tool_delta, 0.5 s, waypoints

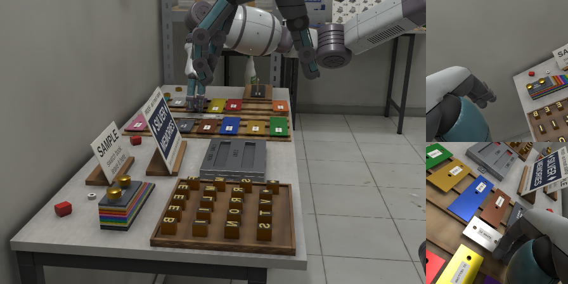R -43 371 1408, -4 98 18, -14 17 -98, 52, tips 21 22 153, 30 94 154, 6 94 154. L 62 124 644, 0 100 0, 100 0 5, 119, tips 22 14 152, 30 -130 154, 6 -130 154. Base. Camera 415, 0 34 94, 100 0 0

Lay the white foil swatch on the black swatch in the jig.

R498528485488502499501t500500500i500501500m500500500 L500500500500500500500 B500499500
